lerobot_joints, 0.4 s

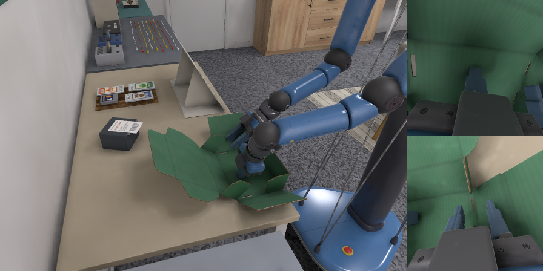R joints -21 4 78 -26 -37 34, 596 -83 844, 76 1 -64, 1 -100 0, 42. L joints -8 29 48 20 -67 4, 613 65 816, 14 -34 -93, 1 -94 35, 0. Torso joints 762. Base. Camera 902 725 1492, -19 -79 -58, -97 25 -1
{"right_j1.pos": -20.7, "right_j2.pos": 4.2, "right_j3.pos": 77.8, "right_j4.pos": -25.6, "right_j5.pos": -36.9, "right_j6.pos": 34.0, "right_grip.pos": 45, "left_j1.pos": -8.3, "left_j2.pos": 29.3, "left_j3.pos": 47.9, "left_j4.pos": 20.2, "left_j5.pos": -67.3, "left_j6.pos": 4.0, "left_grip.pos": 0, "t1.pos": 762.5, "forward.pos": 0.0, "left.pos": 0.0, "turn_left.pos": 0.0}

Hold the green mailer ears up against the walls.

{"right_j1.pos": -19.5, "right_j2.pos": 8.3, "right_j3.pos": 70.3, "right_j4.pos": -26.7, "right_j5.pos": -33.3, "right_j6.pos": 35.1, "right_grip.pos": 45, "left_j1.pos": -7.0, "left_j2.pos": 26.5, "left_j3.pos": 58.8, "left_j4.pos": 18.3, "left_j5.pos": -75.1, "left_j6.pos": 5.6, "left_grip.pos": 41, "t1.pos": 761.7, "forward.pos": 0.0, "left.pos": 0.1, "turn_left.pos": 0.0}
